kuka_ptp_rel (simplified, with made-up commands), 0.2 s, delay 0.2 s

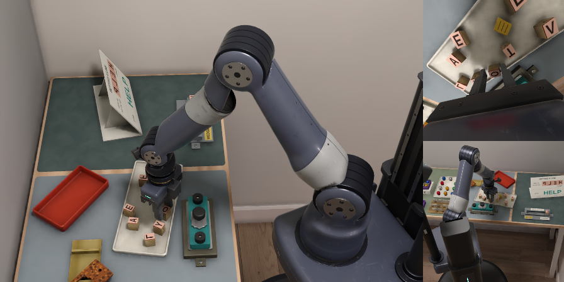R joints 41 44 100 0 37 12, 364 -267 35, -1 1 -100, -81 -59 0, 34. Torso joints 506. Base. Camera 670 630 1252, -30 -63 -72, -91 42 2

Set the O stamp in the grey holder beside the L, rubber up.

PTP_REL {A1 0.00, A2 0.06, A3 -0.05, A4 0.00, A5 0.01, A6 0.00}
GRIP(15.8)
